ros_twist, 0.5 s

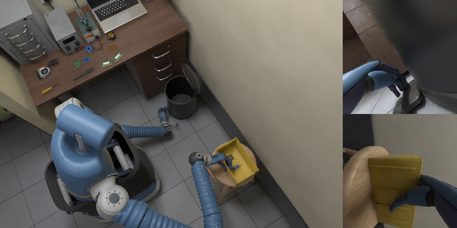R 677 -347 520, 25 -70 -67, 97 18 17, 2, tips 15 30 145, 23 47 143, 6 48 141, -10 48 137. L 591 377 23, 28 62 -74, -5 -76 -65, 0, tips 15 -53 140, 26 -46 141, 5 -51 143, -11 -43 138. Camera 339 -466 2155, 13 34 -93, 87 -49 -6

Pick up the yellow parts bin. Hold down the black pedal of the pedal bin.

right_twist: {linear: {x: 0.000, y: -0.001, z: 0.025}, angular: {x: 0.00, y: -0.04, z: 0.00}}
right_gripper: {position: 0.000}
right_thumb: {thumb_x: 0.003, thumb_y: 0.020, thumb_z: -0.005}
right_index: {index_x: -0.003, index_y: -0.010, index_z: -0.007}
right_middle: {middle_x: 0.000, middle_y: -0.007, middle_z: -0.002}
right_ring: {ring_x: -0.001, ring_y: -0.005, ring_z: -0.003}
left_twist: {linear: {x: 0.000, y: 0.000, z: -0.001}, angular: {x: 0.00, y: 0.00, z: 0.00}}
left_gripper: {position: 0.000}
left_thumb: {thumb_x: -0.001, thumb_y: 0.029, thumb_z: 0.008}
left_index: {index_x: 0.002, index_y: -0.013, index_z: 0.006}
left_middle: {middle_x: 0.001, middle_y: -0.004, middle_z: 0.002}
left_ring: {ring_x: 0.000, ring_y: 0.000, ring_z: 0.000}
